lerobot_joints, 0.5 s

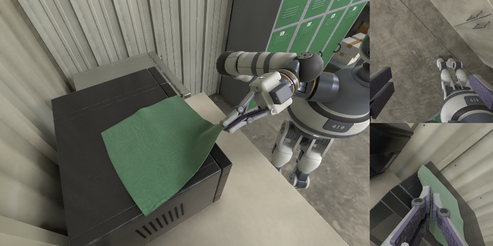R joints 150 66 80 116 -133 -102 21, 425 -441 338, 72 -64 -26, -31 -63 72, 2. L joints 169 29 46 79 -35 -104 33, 338 221 272, 0 0 -100, 0 -100 0, 120. Torso joints 437. Camera 702 -455 662, -60 -20 -77, -28 96 -3
{"right_j1.pos": 149.7, "right_j2.pos": 66.4, "right_j3.pos": 79.6, "right_j4.pos": 115.7, "right_j5.pos": -133.5, "right_j6.pos": -101.6, "right_j7.pos": 21.3, "right_grip.pos": 1, "left_j1.pos": 169.5, "left_j2.pos": 29.1, "left_j3.pos": 45.7, "left_j4.pos": 78.9, "left_j5.pos": -35.3, "left_j6.pos": -104.4, "left_j7.pos": 32.5, "left_grip.pos": 100, "t1.pos": 436.7}

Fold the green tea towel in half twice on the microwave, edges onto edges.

{"right_j1.pos": 153.7, "right_j2.pos": 75.3, "right_j3.pos": 86.9, "right_j4.pos": 113.5, "right_j5.pos": -131.3, "right_j6.pos": -101.3, "right_j7.pos": 49.4, "right_grip.pos": 0, "left_j1.pos": 169.5, "left_j2.pos": 29.1, "left_j3.pos": 45.7, "left_j4.pos": 78.9, "left_j5.pos": -35.3, "left_j6.pos": -104.4, "left_j7.pos": 32.5, "left_grip.pos": 100, "t1.pos": 436.7}
